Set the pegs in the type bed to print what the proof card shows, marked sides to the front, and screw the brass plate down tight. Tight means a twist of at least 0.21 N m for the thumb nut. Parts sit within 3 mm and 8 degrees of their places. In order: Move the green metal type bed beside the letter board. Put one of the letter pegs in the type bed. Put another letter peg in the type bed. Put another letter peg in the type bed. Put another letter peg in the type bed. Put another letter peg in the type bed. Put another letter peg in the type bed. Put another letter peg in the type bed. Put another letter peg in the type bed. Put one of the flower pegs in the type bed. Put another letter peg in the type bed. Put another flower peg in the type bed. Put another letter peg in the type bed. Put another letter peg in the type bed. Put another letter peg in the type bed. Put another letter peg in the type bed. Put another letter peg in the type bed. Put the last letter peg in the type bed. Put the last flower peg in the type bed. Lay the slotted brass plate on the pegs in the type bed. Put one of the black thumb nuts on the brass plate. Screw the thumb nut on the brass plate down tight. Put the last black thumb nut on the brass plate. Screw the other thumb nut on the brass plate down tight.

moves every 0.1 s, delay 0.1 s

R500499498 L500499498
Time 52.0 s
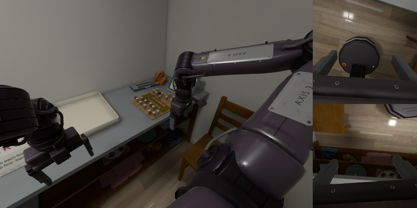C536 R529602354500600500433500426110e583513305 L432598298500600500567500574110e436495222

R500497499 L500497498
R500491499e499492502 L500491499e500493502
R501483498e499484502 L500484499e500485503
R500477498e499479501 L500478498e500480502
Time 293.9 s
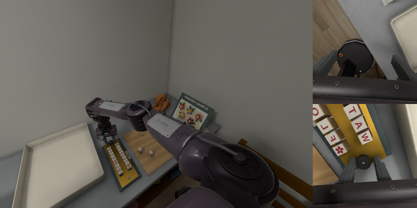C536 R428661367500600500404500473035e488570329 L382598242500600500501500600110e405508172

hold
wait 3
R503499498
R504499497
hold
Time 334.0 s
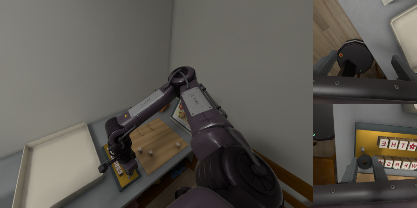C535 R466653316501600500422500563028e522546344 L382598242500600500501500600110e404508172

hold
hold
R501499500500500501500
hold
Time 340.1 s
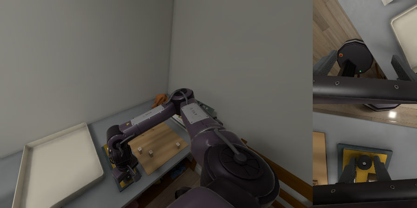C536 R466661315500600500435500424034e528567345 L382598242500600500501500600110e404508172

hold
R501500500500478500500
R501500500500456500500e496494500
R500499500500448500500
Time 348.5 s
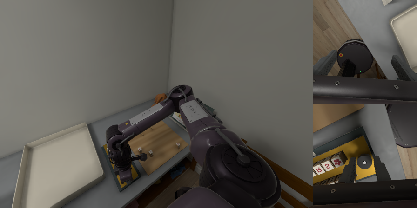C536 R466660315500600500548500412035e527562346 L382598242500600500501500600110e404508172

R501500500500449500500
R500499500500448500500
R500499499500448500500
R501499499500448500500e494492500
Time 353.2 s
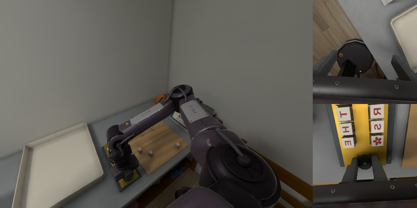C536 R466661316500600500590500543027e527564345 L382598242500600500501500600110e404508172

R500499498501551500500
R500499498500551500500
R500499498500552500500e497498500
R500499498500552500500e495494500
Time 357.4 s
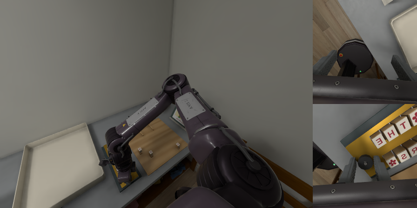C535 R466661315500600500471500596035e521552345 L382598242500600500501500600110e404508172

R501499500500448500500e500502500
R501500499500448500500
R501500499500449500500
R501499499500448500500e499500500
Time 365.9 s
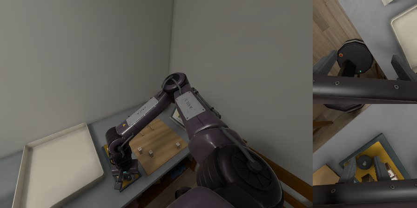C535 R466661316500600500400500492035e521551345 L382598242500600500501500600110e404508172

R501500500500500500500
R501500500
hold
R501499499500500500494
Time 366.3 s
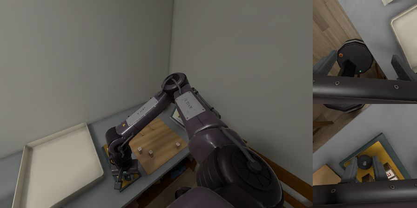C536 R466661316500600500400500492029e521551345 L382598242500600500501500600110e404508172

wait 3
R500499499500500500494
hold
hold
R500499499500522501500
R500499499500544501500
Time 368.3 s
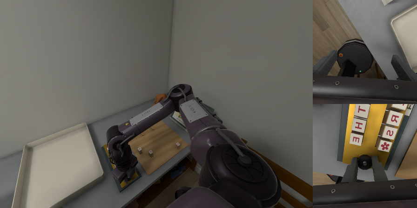C536 R466661316500600500574500568027e527563346 L382598242500600500501500600110e404508172

R501499498500552500500
R500499498500551500500e498505499
R500499498500551500500
R500499498500551500500
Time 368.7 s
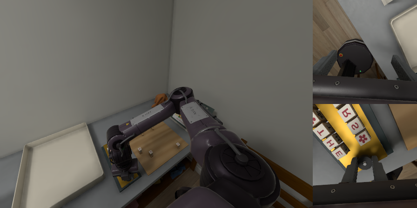C536 R466661316500600500600500496027e528566345 L382598242500600500501500600110e404508172

R500499498500552500500e497498500
R500499498500552500500
R500499498500552500500e497502499
R500499498500552500500
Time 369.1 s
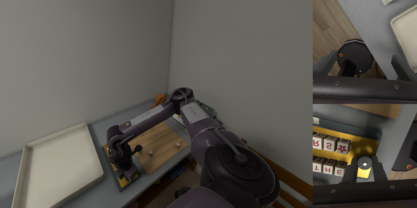C536 R466661316500600500568500427027e528566345 L382598242500600500501500600110e404508172

R500500498500552500500e497498500
R500500499500549500500
R500500499500532500504
R502500499500513500504
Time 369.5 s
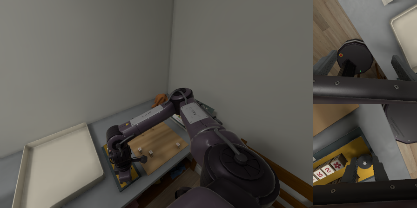C535 R466661316500600500512500401029e528567345 L382598242500600500501500600110e404508172

hold
hold
hold
hold
hold
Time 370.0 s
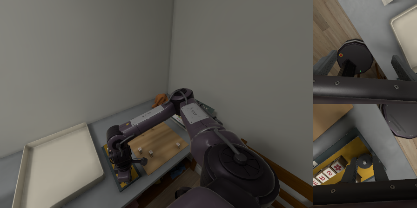C536 R466661316500600500509500400029e528567345 L382598242500600500501500600110e404508172

R502499499500500500510
R502499499500500500509
hold
R501500500
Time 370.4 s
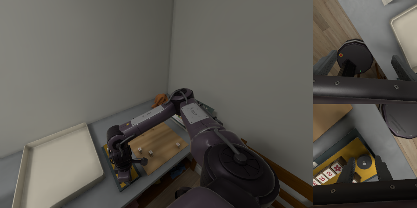C535 R466661316500600500509500400038e528567346 L382598242500600500501500600110e404508172

R501497500
R501492500e497493500
R500481499e497484501
R501467499e497470502
R501457499e497458499
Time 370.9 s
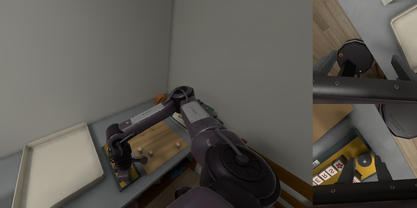C536 R466657315500600500509500400038e528563346 L382598242500600500501500600110e404508172

R501454499e500454497
R501454499e502453494
R501455500e503454491
R501463500e502465491
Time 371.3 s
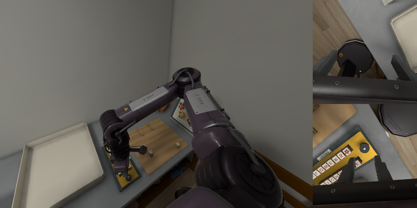C536 R466638315499600500509500400038e529543345 L382598242500600500501500600110e404508172

R501476499e501481494
R501488499
hold
hold
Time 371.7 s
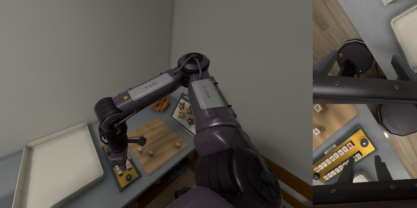C535 R466627315500600500509500400038e531533342 L382598242500600500501500600110e404508172

hold
hold
hold
hold
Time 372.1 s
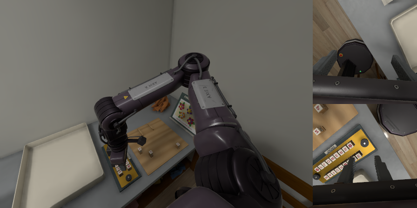C535 R466627315500600500509500400038e531533342 L382598242500600500501500600110e404508172

hold
hold
hold
hold
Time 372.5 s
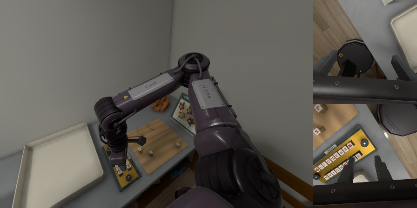C535 R466627315500600500509500400038e531533342 L382598242500600500501500600110e404508172

done
